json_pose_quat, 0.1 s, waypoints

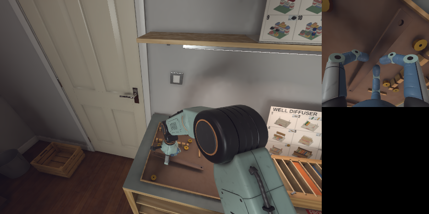R 475 278 891, 1 0 -100, 100 -6 1, 24, tips 0 -25 133, 14 11 130, -14 11 130. Base. Camera 55 229 1573, 78 18 -60, 22 -98 0
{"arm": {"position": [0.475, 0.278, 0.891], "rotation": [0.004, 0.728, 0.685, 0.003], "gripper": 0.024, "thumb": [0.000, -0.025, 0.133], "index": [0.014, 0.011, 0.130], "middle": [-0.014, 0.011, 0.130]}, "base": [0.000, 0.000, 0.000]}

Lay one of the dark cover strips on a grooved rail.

{"arm": {"position": [0.474, 0.277, 0.942], "rotation": [0.002, 0.728, 0.685, -0.001], "gripper": 0.009, "thumb": [0.000, -0.016, 0.128], "index": [0.010, 0.005, 0.126], "middle": [-0.010, 0.005, 0.126]}}
